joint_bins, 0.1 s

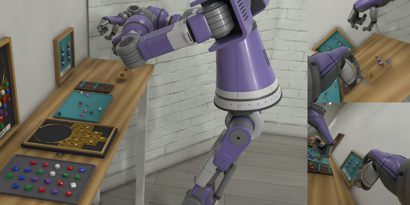R joints 62 27 -27 52 113 -67 -80, 614 -134 155, 26 62 -74, 30 68 67, 8, tips 17 31 106, 18 64 108, 6 43 74, -10 40 66. L joints 73 12 -74 100 26 -96 77, 474 -55 106, 0 0 -100, -100 -3 0, 1, tips 17 -34 106, 18 -57 108, 6 -44 68, -10 -41 61. Torso joints 519. Base. Camera -265 1495 729, 32 -84 -44, -93 -37 4

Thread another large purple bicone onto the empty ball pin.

128 128 128 128 128 128 128 21 128 128 128 128 128 128 128 128 128 128 128 128 126 128 126 126 126 131 129 0 128 128 128 128 128 128 128 128 128 128 128 128 128 128 128 128
